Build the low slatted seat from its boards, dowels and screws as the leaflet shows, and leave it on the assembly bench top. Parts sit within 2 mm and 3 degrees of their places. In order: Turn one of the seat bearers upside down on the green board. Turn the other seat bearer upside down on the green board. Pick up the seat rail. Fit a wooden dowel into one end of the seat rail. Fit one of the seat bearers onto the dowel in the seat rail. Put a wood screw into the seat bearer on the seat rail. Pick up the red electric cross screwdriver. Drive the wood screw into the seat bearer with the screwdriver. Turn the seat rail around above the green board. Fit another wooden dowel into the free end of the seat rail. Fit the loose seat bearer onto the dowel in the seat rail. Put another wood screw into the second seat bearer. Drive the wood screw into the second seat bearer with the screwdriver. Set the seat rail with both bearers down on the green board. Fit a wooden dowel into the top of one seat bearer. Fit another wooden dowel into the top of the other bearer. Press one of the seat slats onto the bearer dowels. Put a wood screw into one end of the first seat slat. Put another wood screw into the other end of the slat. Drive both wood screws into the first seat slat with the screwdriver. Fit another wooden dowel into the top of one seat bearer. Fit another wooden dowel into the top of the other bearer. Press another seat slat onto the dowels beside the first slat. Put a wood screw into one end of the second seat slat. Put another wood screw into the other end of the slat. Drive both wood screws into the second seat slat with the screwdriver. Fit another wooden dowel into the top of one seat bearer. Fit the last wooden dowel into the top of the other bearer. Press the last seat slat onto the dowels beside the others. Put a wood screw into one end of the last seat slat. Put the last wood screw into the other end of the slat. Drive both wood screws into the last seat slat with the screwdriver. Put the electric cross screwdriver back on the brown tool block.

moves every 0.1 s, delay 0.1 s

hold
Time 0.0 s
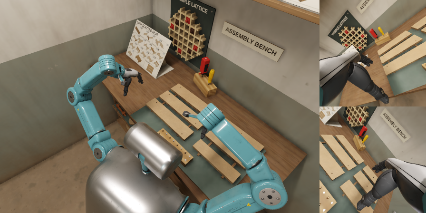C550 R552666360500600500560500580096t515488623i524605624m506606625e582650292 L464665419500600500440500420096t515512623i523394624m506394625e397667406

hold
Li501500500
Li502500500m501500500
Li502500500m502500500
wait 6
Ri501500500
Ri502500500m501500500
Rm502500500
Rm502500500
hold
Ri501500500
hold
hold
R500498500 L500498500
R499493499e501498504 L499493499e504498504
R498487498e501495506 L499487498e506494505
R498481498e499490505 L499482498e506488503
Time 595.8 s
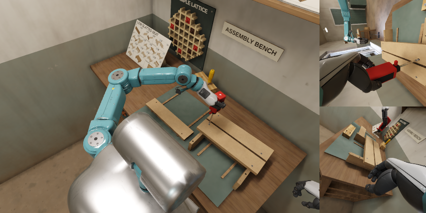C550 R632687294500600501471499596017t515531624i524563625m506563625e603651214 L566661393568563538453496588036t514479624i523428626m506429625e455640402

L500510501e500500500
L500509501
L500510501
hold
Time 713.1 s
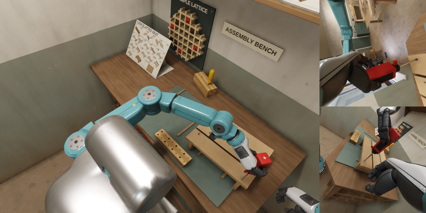C550 R613687288500600500471500596017t515530624i524563625m507563625e586648207 L591666319579561508492497600036t513479624i523428626m505429625e490637371

hold
hold
hold
hold
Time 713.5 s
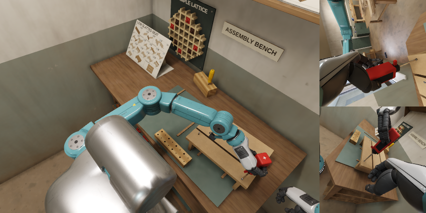C550 R613687288500600500471500596017t515530624i524563625m507563625e586648207 L591666319579561508492497600036t513479624i523428626m505429625e490637371

hold
hold
hold
L500513500
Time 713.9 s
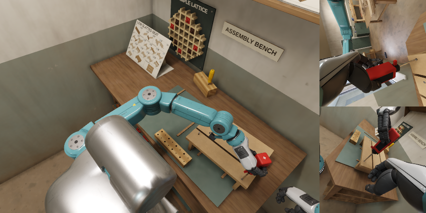C550 R613687288500600500471500596017t515530624i524563625m507563625e586648207 L591666319579561509492497600036t513479624i523428626m505429625e490637371

hold
hold
L500514501
hold
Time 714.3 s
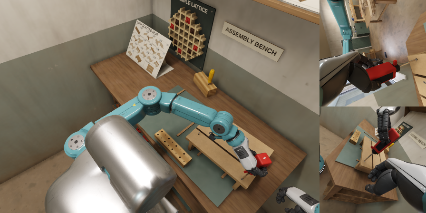C550 R613687288500600500471500596017t515530624i524563625m507563625e586648207 L591666319579561509492497600036t513479624i523428626m505429625e490637371

hold
hold
L500514501
hold
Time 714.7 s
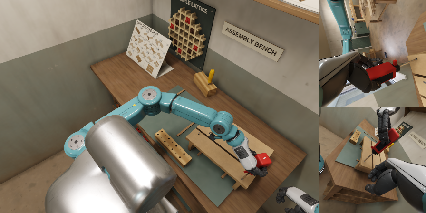C550 R613687288500600500471500596017t515530624i524563625m507563625e586648207 L591666319579561509492497600036t513479624i522428626m505429625e490637371

hold
hold
L500514500
hold
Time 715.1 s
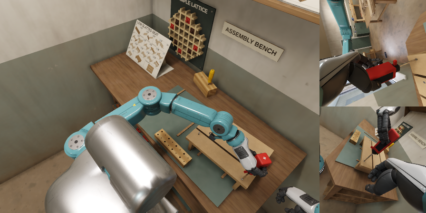C550 R613687288500600500471500596017t515530624i524563625m507563625e586648207 L591666319579561509492497600036t513479624i522427626m505429625e490637371

hold
L500515501
hold
hold
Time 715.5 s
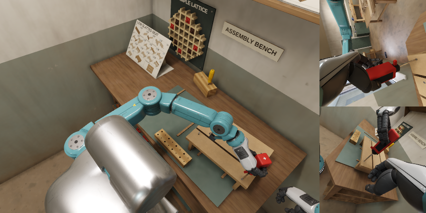C550 R613687288500600500471500596017t515530624i524563625m507563625e586648207 L591667319579560509491497600036t513479624i522427626m505429625e490637371

hold
L499515501
hold
hold
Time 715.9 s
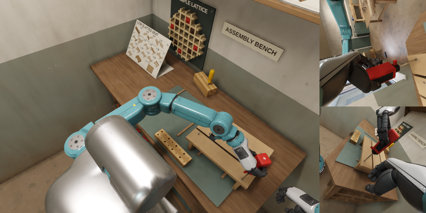C550 R613687288500600500471500596017t515530624i524563625m507563625e586648207 L591667319579560509491497600036t513479624i522427626m505429625e490637371

L500515501
hold
hold
L500515500
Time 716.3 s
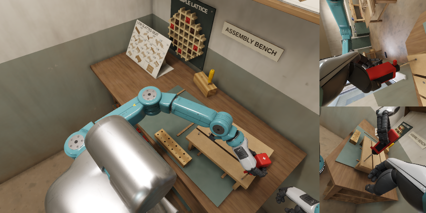C550 R613687288500600500471500596017t515530624i524563625m507563625e586648207 L591667319579560509491497600036t513479624i522427626m505429625e490637371

hold
hold
L500515501
hold
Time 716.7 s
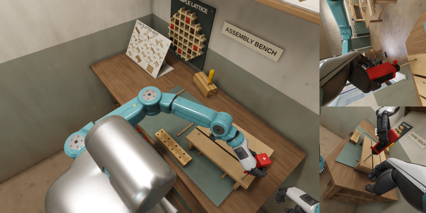C550 R613687288500600500471500596017t515530624i524563625m507563625e586648207 L591667319579560509491497600036t513479624i522427626m505429625e490637371

hold
L499516500
hold
hold
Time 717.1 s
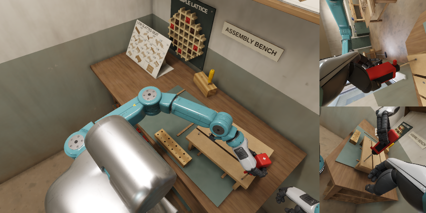C550 R613687288500600500471500596017t515530624i524563625m507563625e586648207 L591667319579560509491497600036t513479624i522427626m505429625e490637371

L500516501
hold
hold
hold
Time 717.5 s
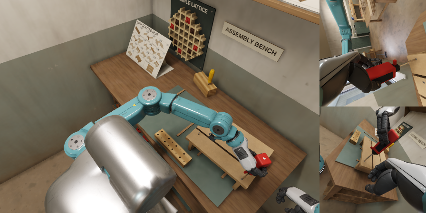C550 R613687288500600500471500596017t515530624i524563625m507563625e586648207 L591667319579560509491497600036t513479624i522427626m505429625e490637371

hold
L500515500
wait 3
L499516500
hold
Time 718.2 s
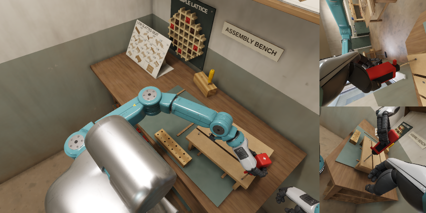C550 R613687288500600500471500596017t515530624i524563625m507563625e586648207 L591667319579560509491497600036t513479624i522427626m505429625e490637371

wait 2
L499510501e501503499
L498505500e501501499
L498500500e501499499
L499496500e500497499
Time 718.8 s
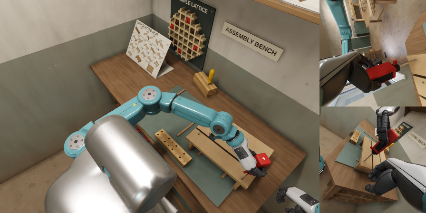C550 R613687288500600500471500596017t515530624i524563625m507563625e585648207 L591667319579561509491496600036t514479624i523427626m505429625e490636371

L500491500
L498486501
L492481510500498500500
L485477520500495500500
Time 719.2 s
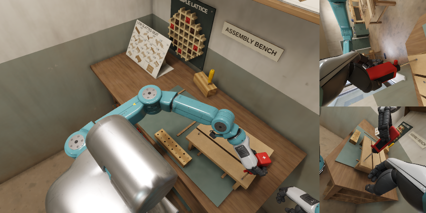C550 R614687288500600500471500596017t515530624i524563625m507563625e586648207 L591664319578562508493496600036t515479624i524427626m506429625e490634370

L478475531500493499500
L472476538500492500500e465478526
L468479545500491500500e459477527
L465482548500491500500
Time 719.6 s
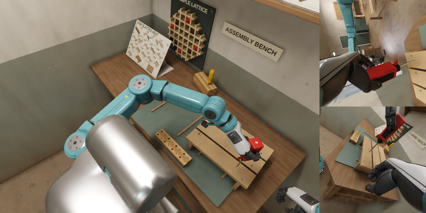C550 R614687288500600500471500596017t515530624i524563625m507563625e585648207 L582654331577562515484496599036t515479624i524427626m506429625e479627379

L463487550500491500500
L463492551500491500500
L464496550500491500500e454499520
L466500548500491501500e457501516
